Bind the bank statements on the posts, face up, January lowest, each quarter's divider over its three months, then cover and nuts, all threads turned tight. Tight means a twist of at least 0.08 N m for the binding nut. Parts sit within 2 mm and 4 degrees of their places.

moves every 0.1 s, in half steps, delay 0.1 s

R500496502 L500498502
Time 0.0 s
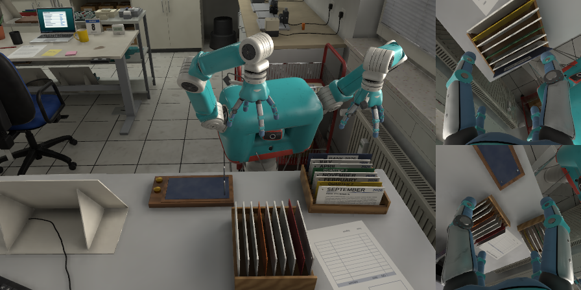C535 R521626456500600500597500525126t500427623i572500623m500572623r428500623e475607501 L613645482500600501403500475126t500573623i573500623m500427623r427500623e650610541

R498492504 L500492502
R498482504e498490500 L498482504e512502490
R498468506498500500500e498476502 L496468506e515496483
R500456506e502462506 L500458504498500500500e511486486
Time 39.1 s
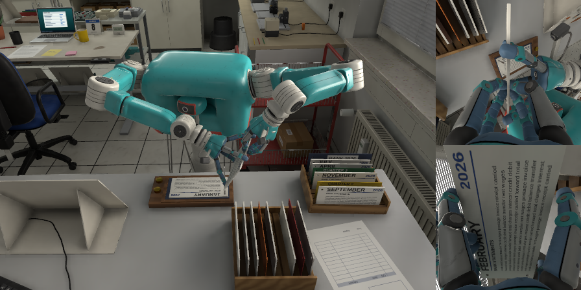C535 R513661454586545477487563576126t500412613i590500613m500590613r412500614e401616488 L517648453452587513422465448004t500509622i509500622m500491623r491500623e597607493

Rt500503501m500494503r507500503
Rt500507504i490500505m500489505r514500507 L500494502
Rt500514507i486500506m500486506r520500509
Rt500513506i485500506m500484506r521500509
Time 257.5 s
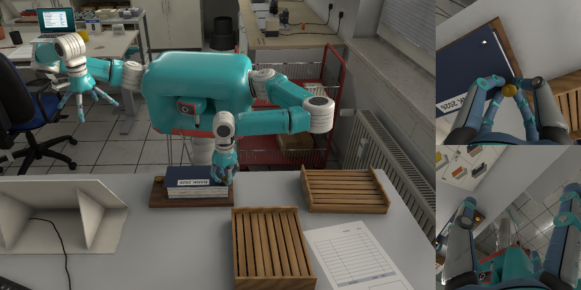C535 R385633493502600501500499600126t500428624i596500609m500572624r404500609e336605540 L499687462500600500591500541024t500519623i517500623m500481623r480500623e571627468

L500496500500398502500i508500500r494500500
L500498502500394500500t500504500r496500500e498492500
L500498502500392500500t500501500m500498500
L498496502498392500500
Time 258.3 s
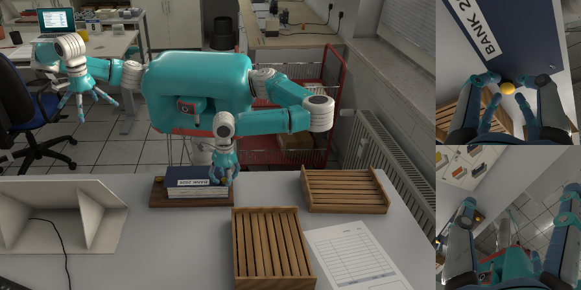C535 R385633493502600501500499600126t500428624i596500609m500572624r404500609e336605540 L499687462500600500458500591038t500525623i526500623m500474623r475500623e571626468

L500496502500392500500
L502498502500392502500
L502498502500394502500
L500496502500394500500e500492500
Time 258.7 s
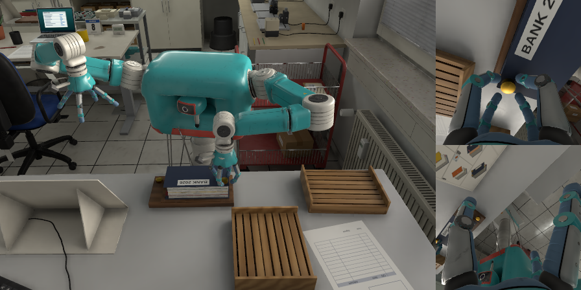C535 R385633493502600501500499600126t500428624i596500609m500572624r404500609e336605540 L499687462500600500405500531038t500525623i526500623m500474623r475500623e571625469

L498496502500392500500
L498498502498392500500
L502500502500392500500
L502498500500392502500
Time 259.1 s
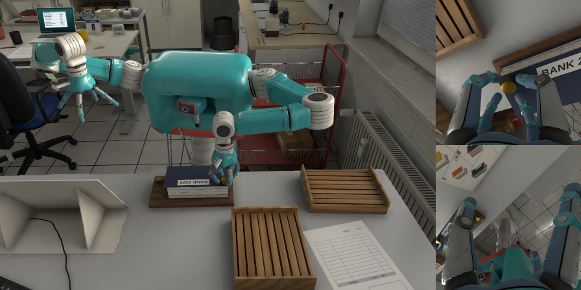C535 R385633493502600501500499600126t500428624i596500609m500572624r404500609e336605540 L499687462500600500408500461038t500525623i526500623m500474623r475500623e570624469

L500496500498392502500e498490502
L500496502500392500500
L500496502500392500500
L500498502500394500500
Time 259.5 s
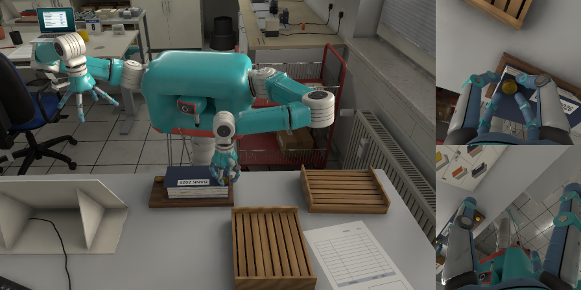C535 R385633493502600501500499600126t500428624i596500609m500572624r404500609e336605540 L499687462500600500475500403038t500525623i526500623m500474623r475500623e571623469

L500498502500422500500
L500498502500464500500
hold
hold
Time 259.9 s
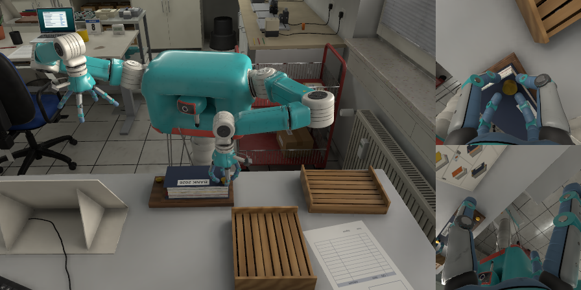C535 R385633493502600501500499600126t500428624i596500609m500572624r404500609e335605540 L499687462500600500521500402038t500525623i526500623m500474623r475500623e570623469

L500496502500506500500t500496500i495500500m500505500r505500500
L500496502500512500500
L500498500500518500500t500495500i495500500m500505500r505500500
L500498500500524500500t500496500i495500500m500505500r505500500
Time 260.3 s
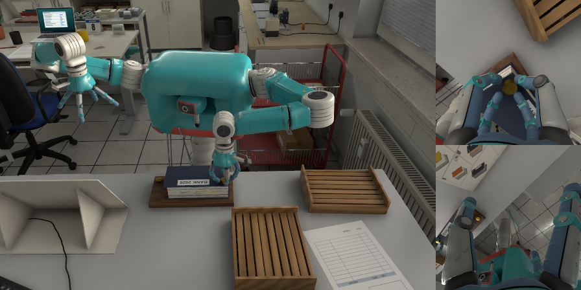C535 R385633493502600501500499600126t500428624i596500609m500572624r404500609e335605540 L499687463500600500515500401031t500522623i522500623m500478623r478500623e570623469

L500498502500536500500t500496500i495500500m500505500r505500500
L500498502500552500500t500496500i495500500m500505500r505500500e498498500
L500498502500580500500t500501500i494500500m500505500r500500499
L502496502500604500500t500501500i494500500m500506500r500500499
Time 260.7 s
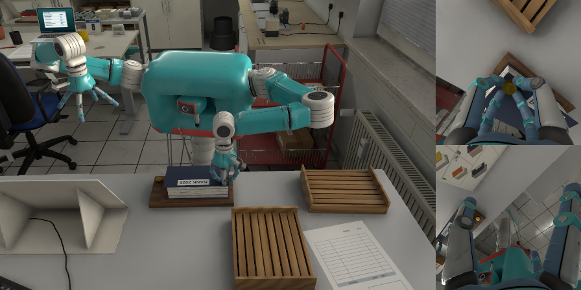C535 R385633492502600501500499600126t500428624i596500609m500572624r404500609e335605540 L499687462500600500481500402023t500519623i517500624m500483624r481500624e570623469

L502498502500614500500t500496498i495500497m500505497r507500497
L500498502498614500500t500489496i489500494m500510495r514500495
L498498502500614500500t500485493i483500490m500515491r520500491e498500498
L498496502500616498500t500487494i485501492m500513493r516501493
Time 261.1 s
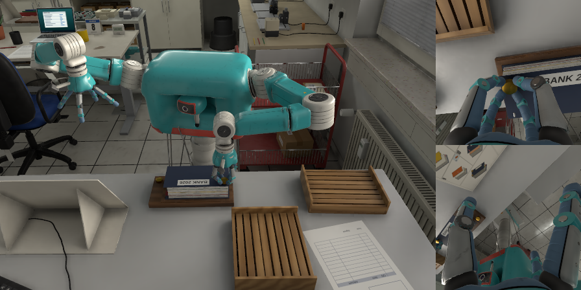C535 R385633492502600501500499600126t500428624i596500609m500572624r404500609e335605540 L499687462500600500414500449020t500519623i516500623m500485623r483500623e571625469

L500496504500616500500t500486494i483501491m500515492r517501492
L500496504500614500500t500486493i482501489m500515491r518501491
L500496504500614500500i482501489r518501491
L500496504500616498500i482501489r517501491e500498500
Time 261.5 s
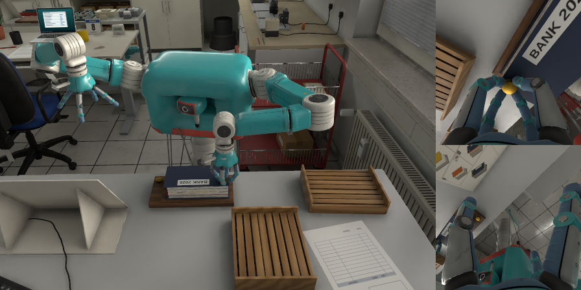C535 R385633492502600501500499600126t500428624i596500609m500572624r404500609e336605540 L499687462500600500403500523020t500519623i516500623m500486623r483500623e571625469

L500496506500616498500i482501490m500515492r517501491
L500496506500616498500i482501490r517501491
L502498506502616498500i482502490r517502491
L502498506502614498500i482502490r517502492
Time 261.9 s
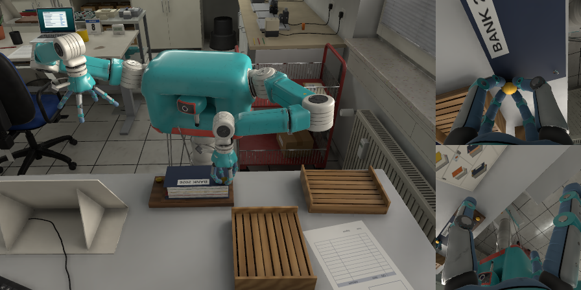C535 R385633492502600501500499600126t500428624i596500609m500572624r404500609e335605540 L499687462500600499465500594020t500518623i516500623m500485623r484500623e571626469

L502496506500616498500i481502490r517502492
L504496506500616500500i481502490r517502492e504498502
L504496506502614498500i482502490m500516491r517502491
L504496504500614498500i482502490r518502491
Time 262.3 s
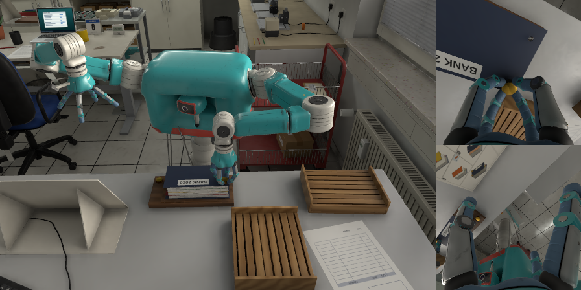C535 R385633492502600501500499600126t500428624i596500609m500572624r404500609e335605540 L498687462499600500540501592020t500518623i516500623m500485623r483500623e571627468

L504498504500616498500i482502490r518502491
L506496504500606498500i482502490r518502491
L506496502500566498500i482502490r518502491
L506498502500524500500i482502490r518502490
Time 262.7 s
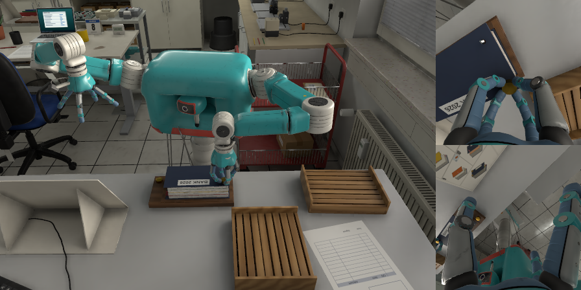C535 R385633492502600501500499600126t500428624i596500609m500572624r404500609e335605540 L498687462500600500597500525020t500518623i516500623m500485623r483500623e571628468

Li482502490r518502490
Li482502490r518503490
L500498502500500500500i482503490r518503490
Li482503490r518503491
Li483503491r518503491
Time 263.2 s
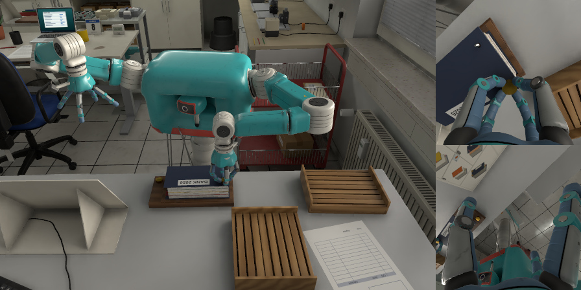C535 R385633492502600501500499600126t500428624i596500609m500572624r404500609e335605540 L498687462499600500598501520019t500518623i515500623m500485622r483500623e571628468

L502496502i483503491m500515492r518503491
Lt500488495i485502493m500513494r516503493
L504494502500494500500t500495498i494501497m500506497r507501497
L506494502500486498500t500501500i501500500m500499500r499500500
L506494500500476498500t500502500i502500500m500499500r498500500
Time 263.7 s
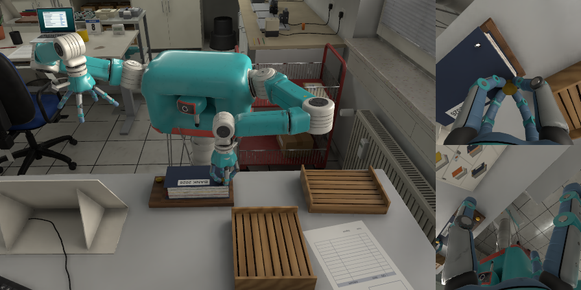C535 R385633492502600501500499600126t500428624i596500609m500572624r404500609e335605540 L498687463499600500598501521020t500518623i515500623m500485623r482500624e571628468

L504496500500462500500t500503500i502500500m500498500r497500500
L502496502500436500500t500505500i503500499m500498499r497500499
L502494502500410500500t500505500i508500499m500493499r494500499
L500494500500396500500t500504500m500492499r495500500
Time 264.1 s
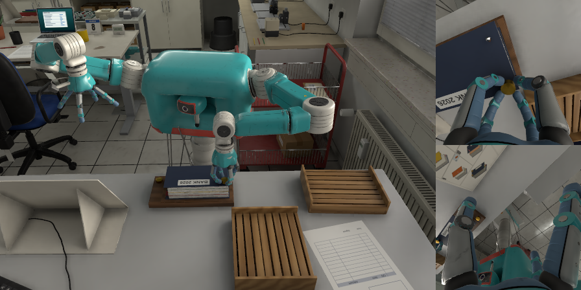C535 R385633493502600501500499600126t500428624i596500609m500572624r404500609e335605540 L499687462500600500586500550027t500522623i519500623m500481623r479500623e571628468

L500496500500392500500
L500496502500392502500i502500501m500497501e502492502
L500496502498392502500i501500501
L500496502498392500500
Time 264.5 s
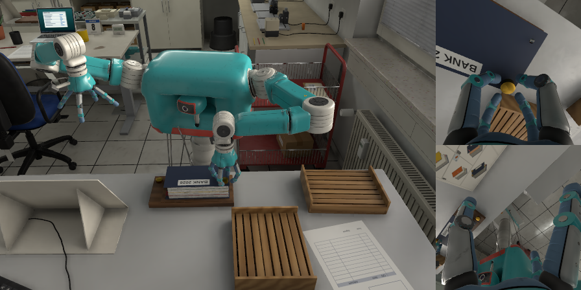C535 R385633493502600501500499600126t500428624i596500609m500572624r404500609e335604540 L499686462500600500534500594038t500525623i525500622m500474622r475500623e571627469

L500500502500392500500m500501500
L500498500500392502500
L500498502500392502500e498492500
L500496502500392500500
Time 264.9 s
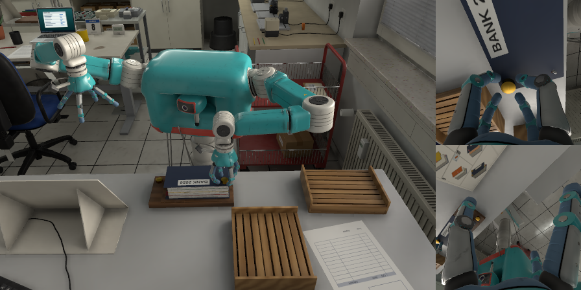C535 R385633492502600501500499600126t500428624i596500609m500572624r404500609e335604540 L499686462500600500446500584038t500525623i526500623m500474623r475500623e571627469

L500496502500392500500
L500496502500392502500
L502498502500392502500
L500498502500390500500
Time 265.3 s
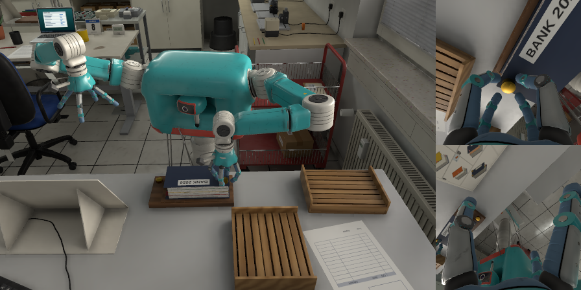C535 R385633493502600501500499600126t500428624i596500609m500572624r404500609e336605540 L499686462500600500402500518038t500525623i526500623m500474623r475500623e571626469

L500498502500392500500
L500498502498392500500e498488500
L500498502498392500500
L500496502500392500500
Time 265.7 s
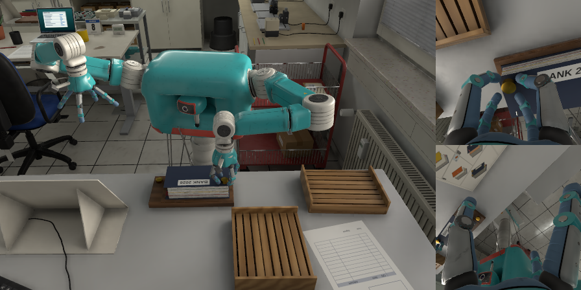C535 R385633492502600501500499600126t500428624i596500609m500572624r404500609e335605540 L499686462500600500421500439038t500525623i526500623m500474623r475500623e571625469

L500496500500392502500
L500496500500394502500
L500498502500396500500
L500498502500428500500
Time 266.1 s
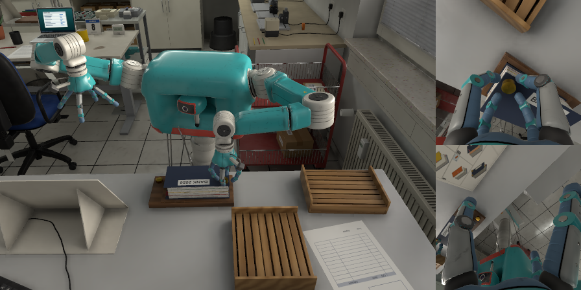C535 R385633492502600501500499600126t500428624i596500609m500572624r404500609e335605540 L499686462500600500480500402038t500525623i526500623m500474623r475500623e571624469

L500498502500472500500
hold
L500496502500500500500
Lt500497500i497500500m500503500r503500500
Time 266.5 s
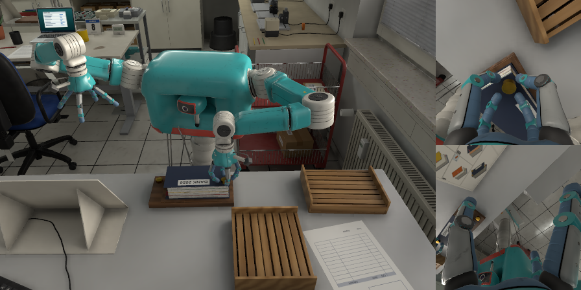C535 R385633493502600501500499600126t500428624i596500609m500572624r404500609e335605540 L499686463500600500522500402038t500525623i526500623m500474623r475500623e571624469

L500498500498504500500t500495500i495500500m500505500r505500500
L500498500500510500500t500495500i495500500m500505500r506500500
L500498502500518500500t500495500i494500500m500505500r506500500
L500496502500522500500t500495500i494500500m500505500r506500500
L500496502500534500500t500495500i494500500m500505500r506500500
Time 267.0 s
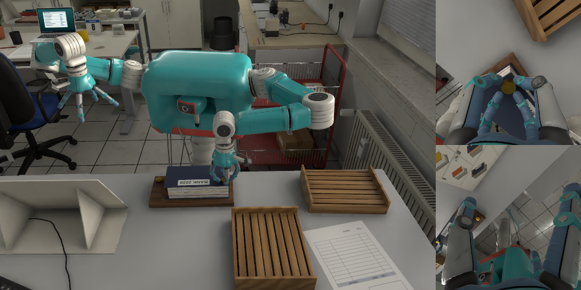C535 R385633493502600501500499600126t500428624i596500609m500572624r404500609e335605540 L499686462500600500514500401028t500520623i521500623m500479623r480500623e571624469

L500498502500548500500t500499500i494500500m500506500r501500500e500496500
L500498502500574500500t500499499i498500499m500502499r503500498
L500498502500600500500t500494497i492500496m500507496r510500495
L500500502500612498500t500489495i487500492m500512493r516500492
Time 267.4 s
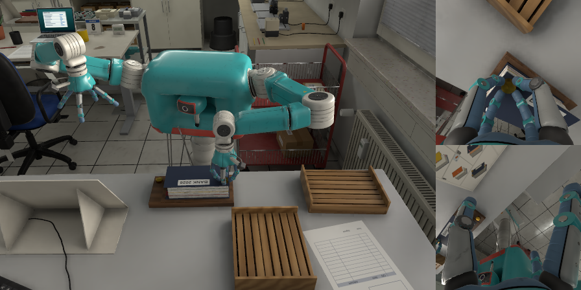C535 R385633493502600501500499600126t500428624i596500609m500572624r404500609e335605540 L499686462500600500476500403022t500518624i517500624m500483624r482500624e571624469

L500498502500614498500t500488495i484500492m500514493r517500492
L500496502500614500500t500488494i483500491m500515492r518500491
L502498502500616500500t500490495i485500493m500513494r516500493e504498502
L502498502500616500500t500489495i483500492m500515493r517500492
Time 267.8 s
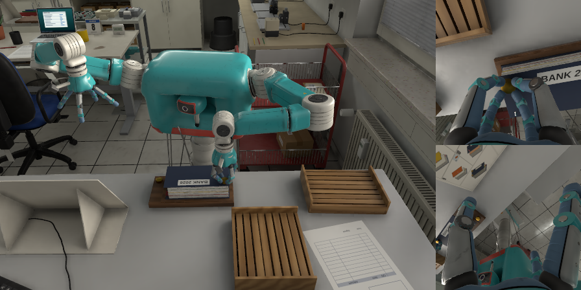C535 R385633493502600501500499600126t500428624i596500609m500572624r404500609e335605540 L499686462500600500411500454019t500516623i516500623m500484622r484500623e571625469

L502502502500614498500t500492496i488500494m500509496r514500493
L502504502500616498500i488500494m500511495
L502504502500616498500t500494497i487500493m500512494r514500493
L502504502500614498500t500493496i486500492m500513493r515500492
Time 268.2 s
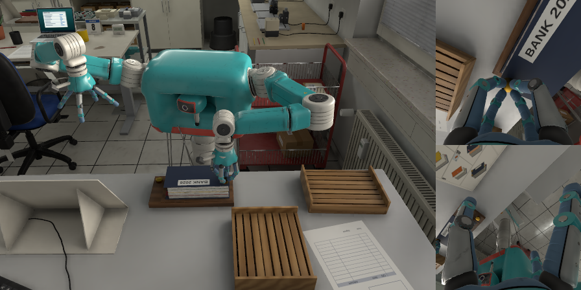C535 R385633493502600501500499600126t500428624i596500609m500572624r404500609e335604540 L499685462500600500408500539012t500512621i514500622m500486621r487500622e571625469

L502504502502614498500t500492496i485500491m500514492r516500491
L502504502502616498500
L502504502500616500500e498502500
L502504502500616500500
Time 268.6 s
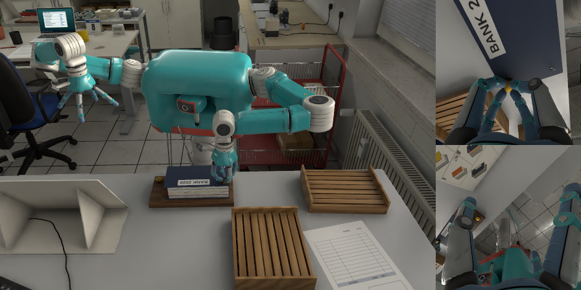C535 R385633493502600501500499600126t500428624i596500609m500572624r404500609e335604540 L499685462500600500461500592012t500512621i514500622m500486622r487500622e571627469

L500504502500614498500
L500504502500614498500
L502504502502616498500
L502506502502616498500e502502500
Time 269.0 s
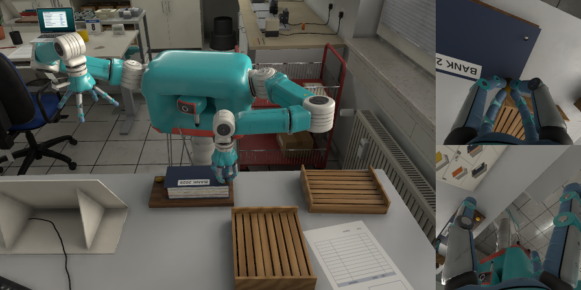C535 R385633493502600501500499600126t500428624i596500609m500572624r404500609e335605540 L499685462499600499554501584013t500512621i514500622m500486622r486500622e571627469

L502506502500612498500
L502504504500576498500
L502504502500530498500
L502504502500506500500
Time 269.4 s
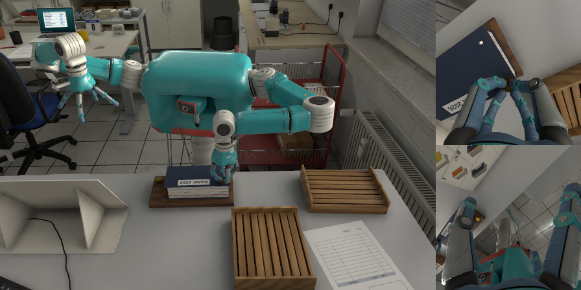C535 R385633493502600501500499600126t500428624i596500609m500572624r404500609e335605540 L499686462500600500597500524013t500512621i514500622m500486622r486500622e571627468

hold
L500498502500500500500
hold
hold
